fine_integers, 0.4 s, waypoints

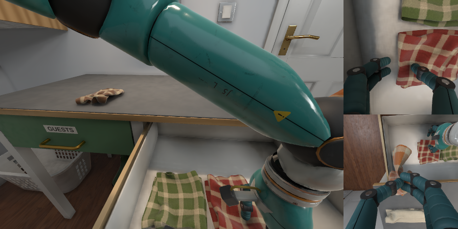R 395 -310 313, 0 0 -100, 1 100 0, 0, tips 0 -3 141, 12 7 145, -12 7 144. L 306 -139 31, 0 0 -100, 100 0 0, 39, tips 0 29 145, 12 -28 146, -12 -27 146. Base. Head 5 28. Camera 190 8 340, 88 8 -47, 9 -100 0
39537,-31015,31262,187,31380,4,0,0,-292,14128,1152,669,14451,-1151,668,14433,30562,-13871,3130,22221,22196,-35,3925,0,2879,14532,1152,-2766,14628,-1151,-2745,14641,0,0,0,874,4881

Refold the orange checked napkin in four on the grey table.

39535,-31013,31264,189,31379,3,0,0,1161,13289,1152,-729,13745,-1152,-738,13728,35833,-10992,17822,22181,22157,70,4171,0,2979,14532,1152,-2779,14621,-1152,-2945,14641,-4,11,0,861,4880
